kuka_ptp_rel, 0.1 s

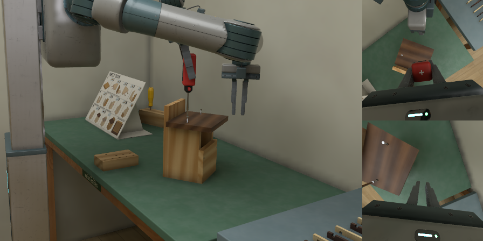R joints 75 42 -83 106 78 -90 0, 586 -217 263, 0 0 -100, 89 -46 0, 20. L joints 110 -6 -102 116 86 -73 106, 425 -157 389, 26 -8 -96, -29 -96 0, 42. Torso joints 881. Base. Camera -179 -1509 599, 38 89 -25, 92 -38 3

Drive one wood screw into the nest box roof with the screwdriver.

R: PTP_REL {A1 -0.01, A2 -0.01, A3 0.00, A4 -0.10, A5 0.02, A6 0.02, A7 -0.09}
L: PTP_REL {A1 -0.37, A2 -0.14, A3 -0.35, A4 -0.12, A5 -0.43, A6 0.13, A7 0.11}
L: GRIP(31.9)
